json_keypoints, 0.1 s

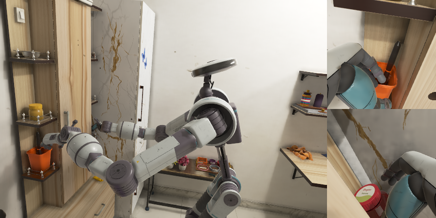R 1023 -327 933, 82 5 -57, 13 -99 9, 105, tips 21 -4 153, 30 121 155, 6 121 154. L 946 187 1026, 32 -56 -76, -92 -39 -10, 36, tips 22 -30 153, 30 -86 154, 6 -86 154. Base. Camera 84 1208 1629, 19 -95 -26, -97 -22 8
{"right": {"points": [925.3, -332.9, 1002.2, 1015.4, -265.1, 927.5, 1031.2, -388.4, 939.0], "thumb": [20.9, -4.5, 153.1], "index": [29.8, 120.9, 154.8], "middle": [5.8, 120.7, 154.3]}, "left": {"points": [908.1, 254.1, 1117.9, 921.0, 175.8, 1023.7, 971.9, 197.4, 1029.1], "thumb": [21.7, -30.1, 152.8], "index": [29.6, -86.0, 154.1], "middle": [6.0, -86.2, 154.3]}, "base": [0.0, 0.0, 0.000]}

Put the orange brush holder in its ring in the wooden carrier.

{"right": {"points": [944.3, -331.4, 989.1, 1034.5, -263.6, 914.6, 1050.2, -386.8, 925.9], "thumb": [21.0, -4.4, 153.2], "middle": [5.9, 120.9, 154.3]}, "left": {"points": [940.1, 259.3, 1120.7, 939.2, 183.9, 1023.2, 993.1, 197.1, 1028.5], "thumb": [21.8, -29.8, 152.8]}}
